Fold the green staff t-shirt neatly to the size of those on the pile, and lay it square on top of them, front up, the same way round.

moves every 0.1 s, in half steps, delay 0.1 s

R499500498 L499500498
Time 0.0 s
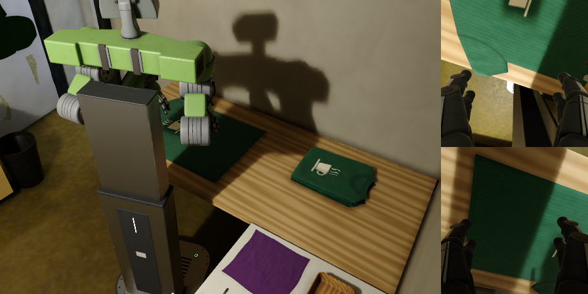C540 R479779622500600500404500527126t518426647i518574647m482574647r482426647e479733546 L419762636500600500596500473126t518574647i518426647m482426647r482574647e385727573

Re501508502
Re500526506 Le500500500
Re499536509 L499498498
Re499536511 Le501498502
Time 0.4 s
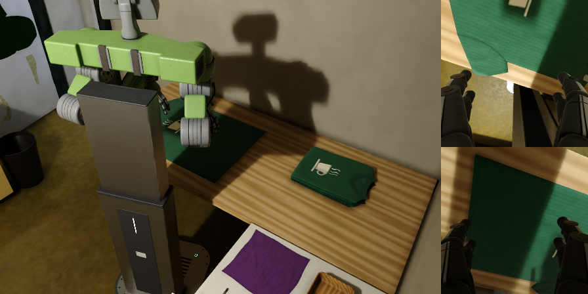C540 R479780621500600500404500527126t518426647i518574647m482574647r482426647e479735547 L419762636500600500596500473126t518574647i518426647m482426647r482574647e385727573

Re499532511 Le500496500
R502498499e499526511
R513496494501506497500e501518504
R526492490503514497500e501508496
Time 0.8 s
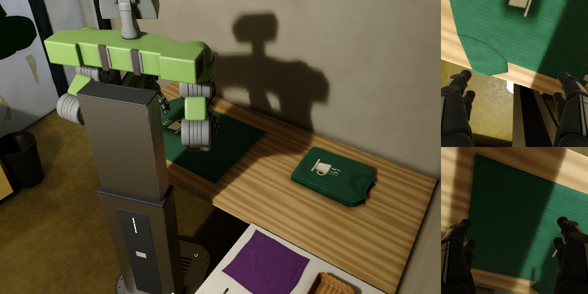C540 R479779622500600500404500528126t518426647i518574647m482574647r482426647e479742549 L419762636500600500596500473126t518574647i518426647m482426647r482574647e385727573

R536488489503520497500e501500491
R542486487503522495500e501496489
R548484485505524494500e500496485
R552484486504526492500e500498485
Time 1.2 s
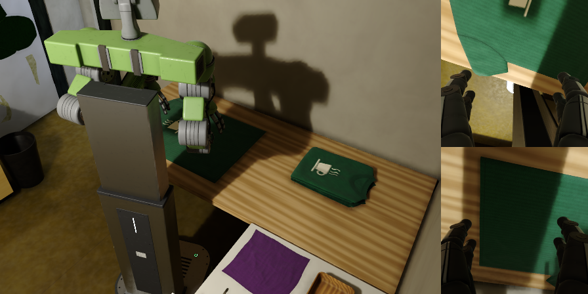C540 R487777619503600502409502541126t518426647i518574647m482574647r482426647e480743547 L419762636500600500596500473126t518574647i518426647m482426647r482574647e385727573

R556484484504530492500e499498490
R560482483506532492500e499498490
R562480483506532492500e498500492
R564480482506532492500
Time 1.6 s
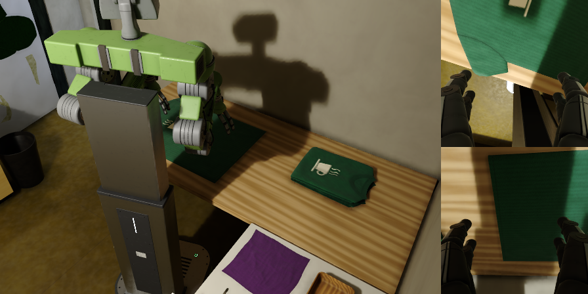C540 R499773616509599505420504560126t518426647i518574647m482574647r482426647e479743544 L419762637500600500596500473126t518574647i518426647m482426647r482574647e385727573

R565480481506534492500
R567480481505536490500
R568480483505536490500
R566480483506534492500
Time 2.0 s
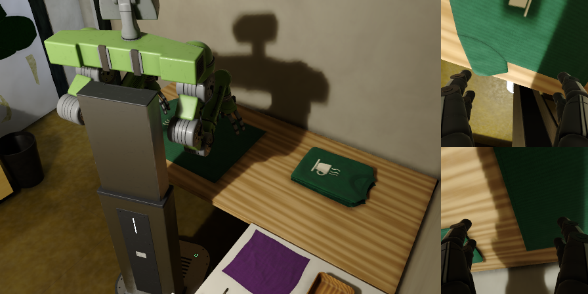C540 R514769612516599506438505578126t518426647i518574647m482574647r482426647e479743544 L419762636500600500596500473126t518574647i518426647m482426647r482574647e385727573

R565480481506534492500
R565480481505534490500e504490507
R564480482505532490500e505486509
R560480483506532492500
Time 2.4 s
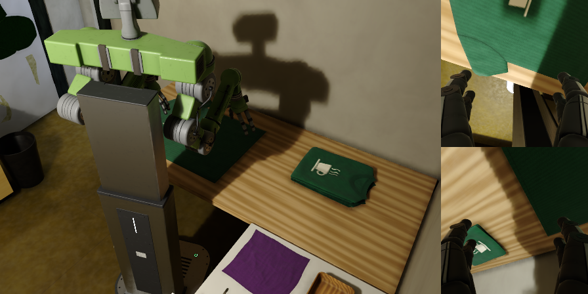C540 R528765609523597505460504591126t518426647i518574647m482574647r482426647e480742547 L419762637500600500596500473126t518574647i518426647m482426647r482574647e385727573

R556482484506530492500
R554484485504528492500
R550484486504526492500
R546484487505524494500
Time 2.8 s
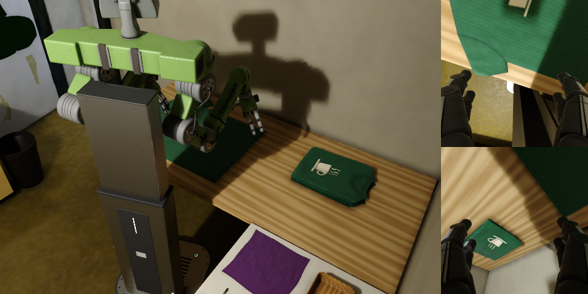C540 R540762606528596503480502598126t518426647i518574647m482574647r482426647e483741550 L419762636500600500596500473126t518574647i518426647m482426647r482574647e385727573

R541486489505522494500
R534488489505518494500
R520492491501512496500
R505496496499504498500
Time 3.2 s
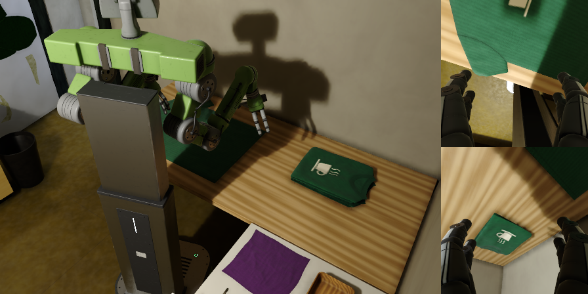C540 R548759604532595502495500600126t518426647i518574647m482574647r482426647e486741553 L419762636500600500596500473126t518574647i518426647m482426647r482574647e385727573

hold
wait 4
R499498496
hold
hold
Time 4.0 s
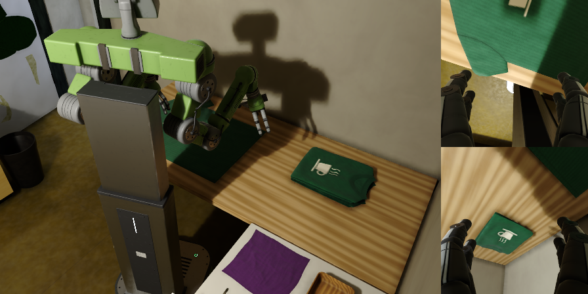C540 R549759603532595501496500600126t518426647i518574647m482574647r482426647e486741553 L419762636500600500596500473126t518574647i518426647m482426647r482574647e385727573

hold
B499502498
B495510491
B489522480
B483535469
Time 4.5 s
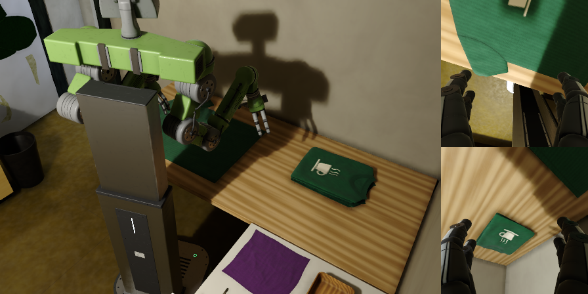C540 R548760601532595500497501600126t518426647i518574647m482574647r482426647e485741552 L419762636500600500596500471126t518574647i518426647m482426647r482574647e384727573

B478545461
B474553455
Re497492497 B473557451
B473559449
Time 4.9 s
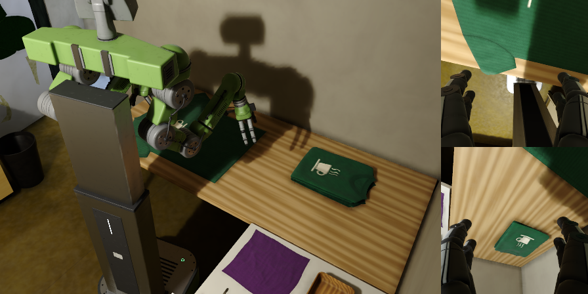C540 R531759582532595497509500600126t518426647i518574647m482574647r482426647e466741543 L407762633500600500592500460126t518574647i518426647m482426647r482574647e368727574

B474556450
B476551454
Re492490494 B479544461
Re492490494 B483534470
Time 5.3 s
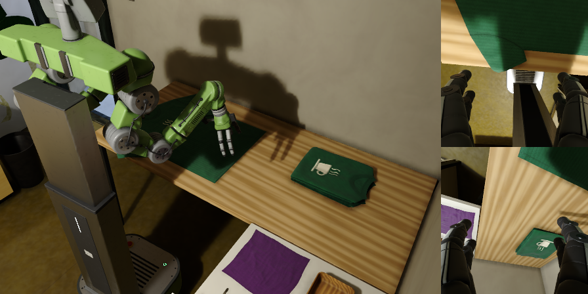C540 R511759564532594492523500597126t518426647i518574647m482574647r482426647e440741533 L395762631500600500585500448126t518574647i518426647m482426647r482574647e348727579

B489522480
B495510491
hold
Re492492496
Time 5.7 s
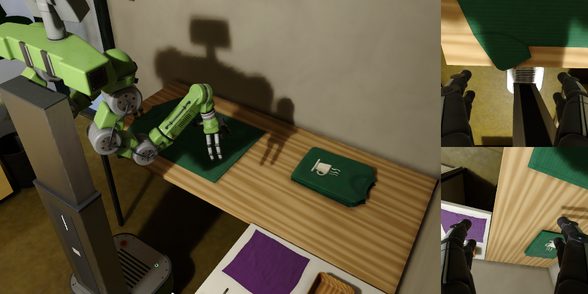C540 R503758558532594491528500596126t518426647i518574647m482574647r482426647e428740530 L390762631501600500582499443126t518574647i518426647m482426647r482574647e339727582

hold
hold
hold
hold
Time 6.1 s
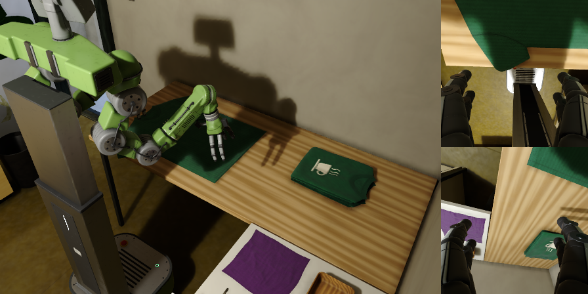C540 R505760558531595491528500596126t518426647i518574647m482574647r482426647e429740530 L393762631500600500582500443126t518574647i518426647m482426647r482574647e339727582

hold
hold
hold
R501504502498492501500 L501504504500496500500i500501500m500501500r500499500
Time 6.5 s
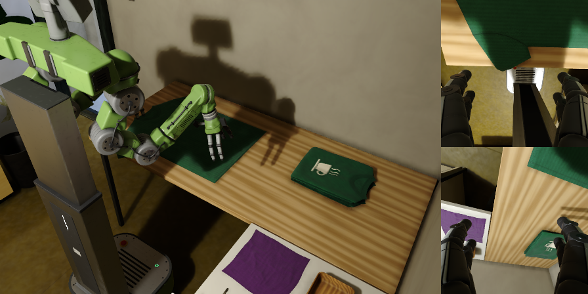C540 R504759558531595491528500596126t518426647i518574647m482574647r482426647e428740530 L391762631500600500582500443126t518574647i518426647m482426647r482574647e339727582

R500508506498486501500t500501500i500499500m500499500r500501500 L497508509500492500500t500499500
R497510509498480501500t500505501i500493502m500493502r500507502 L493510513500488500500t500495502i500507503m500507503r500493503
R497512509498478501500t500502500i500498500m500498500r500502500 L492512513500488500500t500498500i500502500m500502500r500498500
R497512511496478501500t500504501i500494502m500494502r500506502 L494512514500488500500t500496501i500506502m500506502r500494502
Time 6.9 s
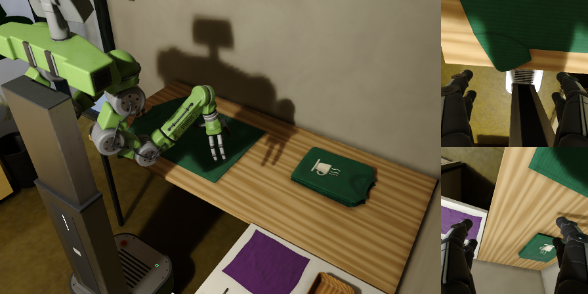C540 R504761560532595493517502599125t518429647i518570648m482570648r482430648e428741530 L391764633500600500586500449126t518571648i518429648m482429648r482571648e340728582

R499514511496476501500t500510502i500485503m500485503r500515503 L495512516500486500500t500490503i500515504m500515504r500485504
R500516513497474503500t500501500i500499500m500499500r500501500 L495514516502486499500t500499500i500499500m500499500r500501500
R498516513497472503500t500506502i500491502m500491502r500509502 L495516516502484499500t500494501i500510502m500510502r500490502
R498516513496472501500t500496498i500507497m500507497r500493497e495500497 L495516518500484500500t500505497i500492496m500492496r500508496
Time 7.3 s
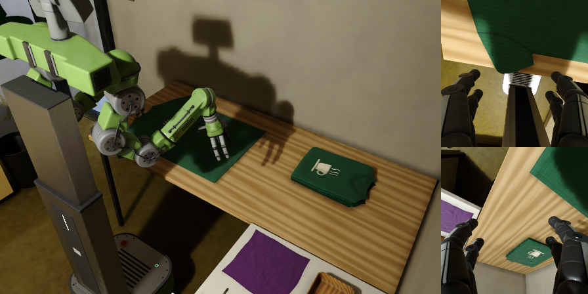C540 R504764563531595496499505600112t518434648i518563649m482563649r482437649e428743530 L390767637500600500590500457114t518566649i518436650m482436650r482564650e341731584

R498518513496470501500t500503500i500497500m500497500r500503500 L493516519500484500500t500500499i500499499m500499499r500501499e504506507
R498518515496470501500t500498498i500507497m500507497r500493497 L491516519500482500500t500487501i500517501m500517501r500483501e504502505
R498518515496468501500t500504500i500499500m500499500r500501500 L492518521502482499500t500498499i500500498m500500498r500500498e504502505
R498520515494466502500t500510500i500489501m500489501r500511501 L493518523502482499500t500495500i500503500m500503500r500497500e504502507
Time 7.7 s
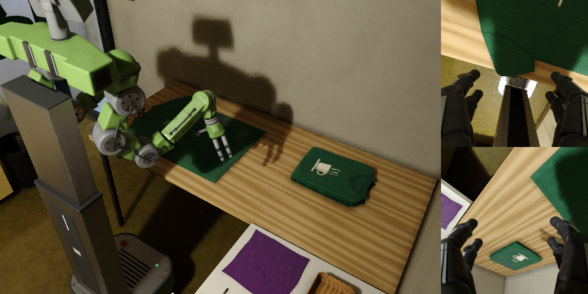C540 R504768566530595499480508598112t518435648i518563648m482563648r482437648e427743530 L390770641500600499595500468109t518564648i518438649m482438649r482562649e342733585

R499520517494466502500t500501499i500498499m500498499r500502499 L493518523502482499500t500494500i500505500m500505500r500495500e505504509
R499520517495466504500t500504500i500496500m500496500r500504500 L493518523500480500500t500501500i500497499m500497499r500503499
R499520517495464504500t500497499i500505498m500505498r500495498 L493520523500480500500t500498500i500505500m500505500r500495500
R499520517496464501500t500501500i500498500m500498500r500502500 L493520523502480499500t500504499i500493498m500493498r500507498
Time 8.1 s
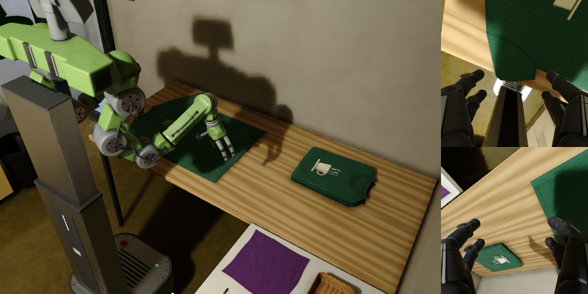C540 R504772570528596502457511589104t518440647i518560648m482560648r482441648e428744530 L388775646500600500598500481095t518556648i518445649m482445649r482555649e343734587

R497522518496462501500t500508501i500488501m500488501r500512501 L491522524502478499500t500501499i500496498m500496498r500504498
R497522518494462502500t500501499i500502499m500502499r500498499 L491520524502478499500t500499499i500498499m500498499r500502499
R500522519495462504500t500507500i500494500m500494500r500506500 L493520525500478500500t500499499i500499499m500499499r500501499
R500524519495462504500t500497499i500504498m500504498r500496498 L494520527500478500500t500497500i500501500m500501500r500499500
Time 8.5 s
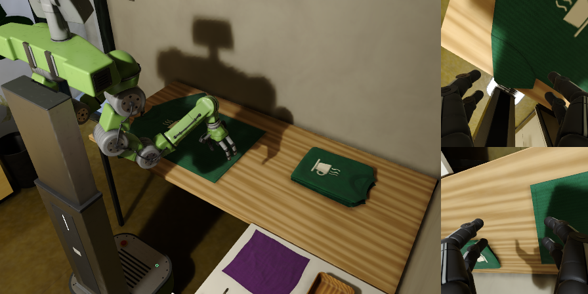C540 R504778574525597506431513571096t518444647i518556648m482556648r482444648e428745531 L387780652500600500600500499102t518558647i518440647m482440647r482560647e345737590

R500524519494462502500t500503500i500493500m500493500r500507500 L494522527500478500500t500491500i500510501m500510501r500490501
R500522519494460502500t500498499i500501499m500501499r500499499 L491522526502478499500t500498500i500503500m500503500r500497500
R498522520494460502500t500506500i500493500m500493500r500507500 L491522526502478499500t500495501i500508501m500508501r500492501
R500522519494462502500t500500499i500501499m500501499r500499499 L491522524502478499500t500484500i500525499m500525499r500475499
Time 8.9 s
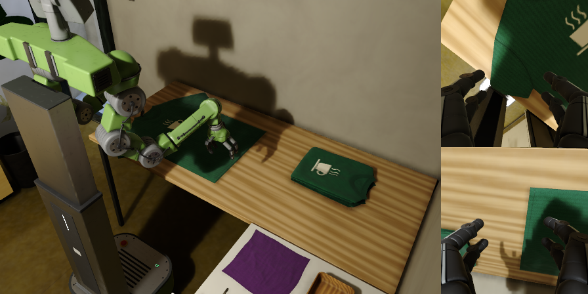C540 R505783579520598508413514548092t518445647i518553647m482553647r482447647e430745532 L386785658500600500599500515091t518553647i518446648m482446648r482554648e346740594

R500522519495462504500t500502500i500499500m500499500r500501500 L491522526500478500500t500500499i500502499m500502499r500498499
R500524519495460504500i500501500r500499500 L491522526500478500500t500502499i500500499m500500499r500500499
R500524519496460501500t500502500i500498500m500498500r500502500 L492520528502478499500i500490499m500490499r500510499
R500522519496462501500t500503500i500495500m500495500r500505500 L493520525502478499500
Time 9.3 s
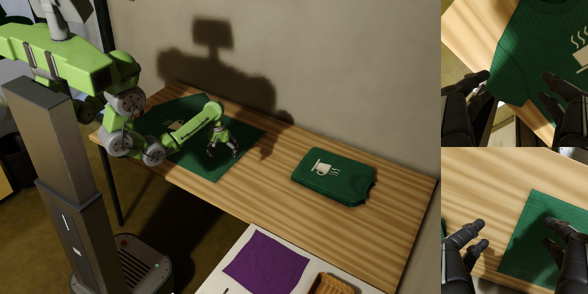C540 R505788583516598509403513521089t518447646i518552647m482552647r482448647e433745534 L384790664500600500595500531081t518550647i518453647m482453647r482547647e348742597

R500522519494462502500t500510501i500485500m500485500r500515500 L493520525502480499500t500499499i500499499m500499499r500501499
R498522520495462504500t500501500i500499500m500499500r500501500 L491522526500480500500t500498500
R498522520495462504500t500508500i500489500m500489500r500511500 L491522524500478500500t500497500i500502500m500502500r500498500
R500520519494464502500t500499500i500504500m500504500r500496500 L493520523500478500500t500496500i500504500m500504500r500496500
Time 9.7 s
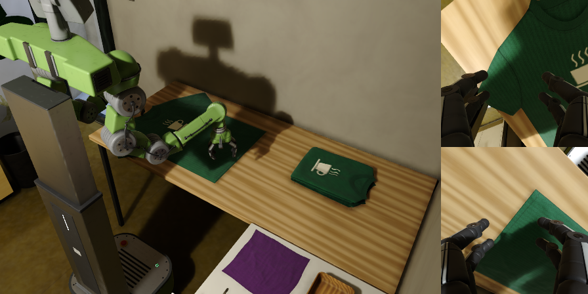C540 R505793588511599509401511493075t518453647i518544647m482544647r482456647e436745537 L383794670500600500589500545081t518549646i518452646m482452646r482549646e349744601

R500520519496464501500t500499500i500501500m500501500r500499500 L495518523502480499500t500491500i500511500m500511500r500489500
R499522517496464501500t500499500 L493518525502480499500t500501500i500501500m500501500r500499500
R498520515494466502500t500502500i500500499m500500499r500500499 L493520523500480500500t500493499i500512499m500512499r500488499
R499518517494466502500t500504499i500494499m500494499r500506499 L492518521500482500500t500501500i500498500m500498500r500502500
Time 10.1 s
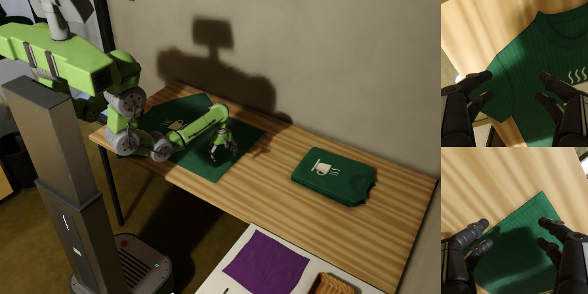C540 R505798592507599507406509466075t518454647i518545647m482544647r482455647e439744540 L382799675500600500581500558071t518544647i518457647m482457647r482543647e350745605

R499518517497468503500t500502500i500498500m500498500r500502500e516488516 L492518521503482501500t500498500i500499500m500499500r500501500
R501518516497468503500t500504500i500494500m500494500r500506500 L493518519502482499500
R500518515496470501500t500502500i500500501m500500501r500500501 L493516519502482499500t500499500i500500501m500500501r500500501
R500518513496472501500t500504500i500494500m500494500r500506500 L493514519500484500500i500501500m500501500r500499500
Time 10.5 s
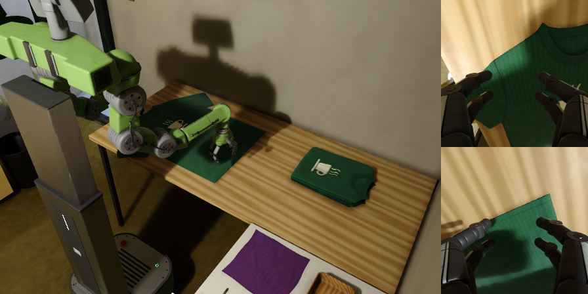C540 R505802596503600505417506445066t518458647i518540647m482540647r482460647e442742543 L381803680500600500573500568068t518542646i518458647m482458647r482542646e350746608

R498516513496472501500t500502500i500501500m500501500r500499500 L495514518500486500500t500498500i500502500m500502500r500498500
R498514513496474501500t500501500 L495514516500486500500t500495500i500507499m500507499r500493499
R500514513496476501500t500501500i500501500m500501500r500499500 L495512516502486499500t500498500i500502500m500502500r500498500
R499512511498478501500 L495510516502486499500t500496500i500506500m500506500r500494500
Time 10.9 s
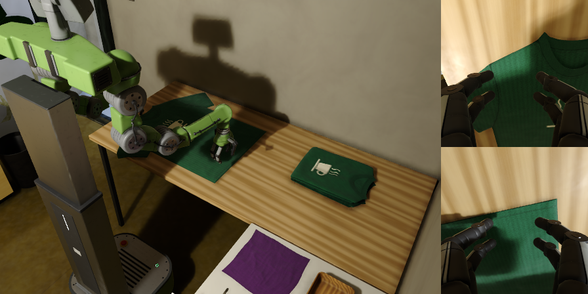C540 R505806598501600502429502429063t518460647i518540647m482539647r482460647e445742546 L380806684500600500565500576061t518539646i518462646m482462646r482538646e351746612

R499510511498478501500 L495512512500488500500t500499500i500499500m500499500r500500501
R499510509498480501500t500504499i500494499m500494499r500506499 L495510512500490500500
R499508509498482501500t500501500i500499500m500499500r500501500 L497510509500490500500t500501500i500498500m500498500r500502500
R499506504 L498504507
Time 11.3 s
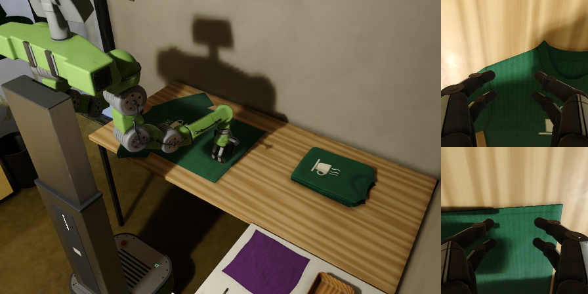C540 R505809601500600501441501419058t518463646i518537646m482537646r482463646e447741549 L379809687500600499558501581059t518537646i518462646m482462646r482537647e351746615

hold
R499500496500500500500
hold
hold
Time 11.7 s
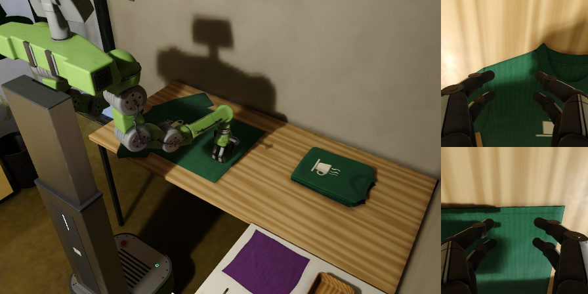C540 R505809602500600500443500418060t518462646i518538647m482538647r482462647e447741550 L379809688500600500557500582060t518538646i518462646m482462647r482538647e352746615

hold
L497498499
L497498497
hold
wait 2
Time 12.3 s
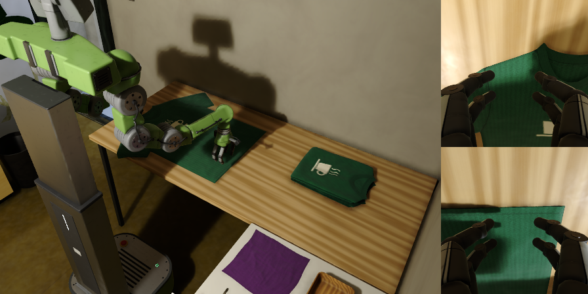C540 R505810601500600500443500418060t518462646i518538647m482538647r482462647e447741550 L379809688500600500557500582060t518538646i518462646m482462647r482538647e351746615

R499522498 L503522497
R499544498 L506544498
R499556498 L508556500
R500552500 L508554500
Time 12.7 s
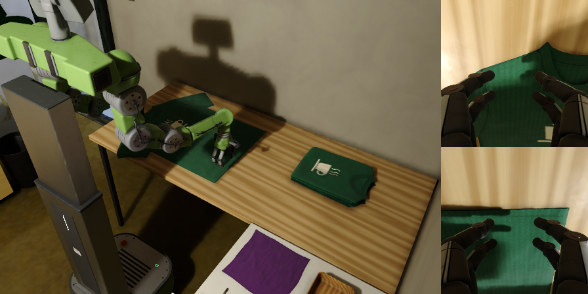C540 R505816601500600500443500418060t518462646i518538647m482538647r482462647e448742550 L380815687500600500557501582060t518538646i518462647m482462647r482538647e352746615

R499542498 L504542499502500499500
R499528498 L501528497
R499518498 L499518498
R497514497 L499514496
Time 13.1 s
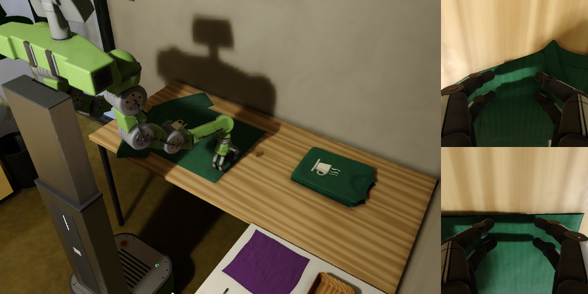C540 R505824601500600500443500418060t518462646i518538647m482538647r482462647e449744551 L381824688500600500557500582060t518538646i518462647m482462647r482538647e353748616

L497506499
hold
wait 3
R499504498 L499502498
R499506498 L499506498
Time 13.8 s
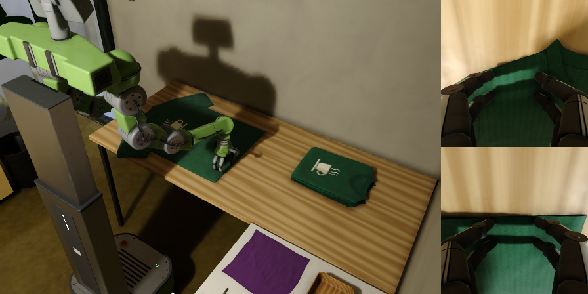C540 R505825601500600500443500418060t518462647i518538647m482538647r482462647e449744551 L381825687500600500557500582060t518538646i518462647m482462646r482538647e353748617

Lr500499500
Lm500501500
hold
R497506499t500502500i500498500m500498500r500502500 Lt500498500i500502500m500503500r500498500
Rt500506499i500491499m500491499r500509499 Lt500493499i500510499m500510499r500490499
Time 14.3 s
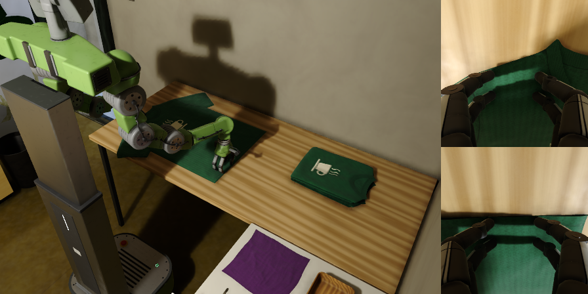C540 R505825601500600500443500418060t518462647i518538646m482538647r482462647e449744552 L381825687500600500557500582060t518538646i518462646m482462646r482538646e353748617

Rt500513498i500481497m500481497r500519497 Lt500486498i500520497m500520497r500480497
Rt500517497i500475495m500475495r500524495 Lt500482496i500526494m500526494r500474494
Rt500512498i500484497m500484497r500516497 Lt500488498i500517496m500517496r500482496
Ri500493499m500493499r500508499 Lt500498500i500504499m500504499r500495499
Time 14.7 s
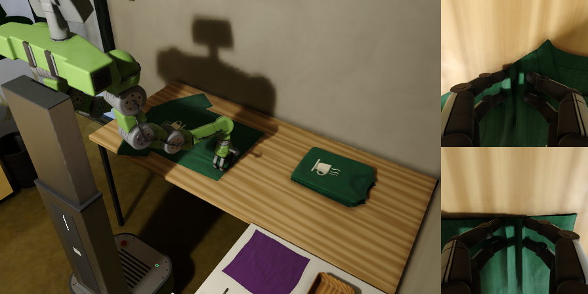C540 R505826602500600500443500418026t518477644i518519643m482519643r482480643e449744551 L381826688500600500557500582024t518522644i518483643m482482643r482518643e353748617

Rt500503501i500500501m500499501r500501501 Lt500508502i500488503m500489503r500511503
Rt500500502i500502502m500502502r500499502 Lt500513503i500481505m500482505r500518505
R499502496i500503502m500503502r500498502 Lt500513503i500484504m500484504r500517504
Ri500502502 Lt500510502m500486502r500514502
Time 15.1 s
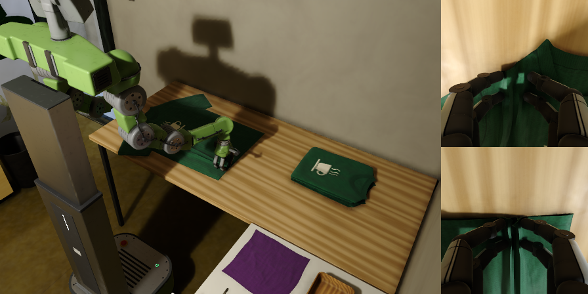C540 R505826602500600500443501418021t518480645i518517644m482517644r482483644e449744551 L381825687500600500557500582035t518527645i518476645m482476644r482523645e353748616

Lt500507501i500495500m500489501r500511501
Ri500502501m500502501r500498501 Li500496500r500509501
Rt500499501i500502501 Lt500499500i500499500m500499501r500502501
Rt500496501i500505501m500505501r500495501 Lt500492499i500511498m500510499r500490499
